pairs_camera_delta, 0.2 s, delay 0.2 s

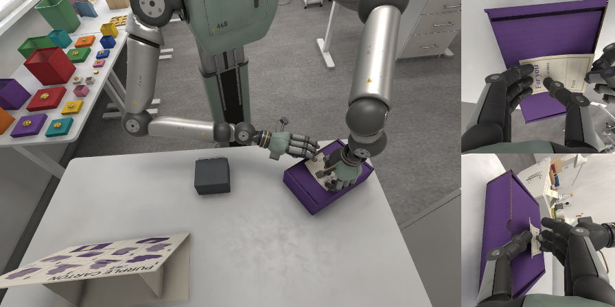R 269 0 759, 95 30 -5, 4 -30 -95, 15, tips 0 -19 145, 23 14 147, 0 13 146, -23 14 147. L 323 74 727, 6 44 90, -35 -83 43, 16, tips 0 18 145, 23 -16 146, 0 -16 146, -23 -16 146. Base. Camera 1566, -11 -57 -81

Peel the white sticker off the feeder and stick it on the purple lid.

R: position x=-42 y=-4 z=-2 rotation rx=-1.7 ry=-6.5 rz=-9.6 grip=-3 thumb thumb_x=+0 thumb_y=+3 thumb_z=+0 index index_x=+0 index_y=+0 index_z=+0 middle middle_x=+0 middle_y=+0 middle_z=+0 ring ring_x=+0 ring_y=+0 ring_z=+0 | L: position x=+1 y=+3 z=+6 rotation rx=+0.3 ry=-0.1 rz=+0.1 grip=+7 thumb thumb_x=+0 thumb_y=+1 thumb_z=+1 index index_x=+0 index_y=-7 index_z=+2 middle middle_x=+0 middle_y=-6 middle_z=+2 ring ring_x=+0 ring_y=-8 ring_z=+3 | base forward=+0 left=+0 turn_left=+0.0
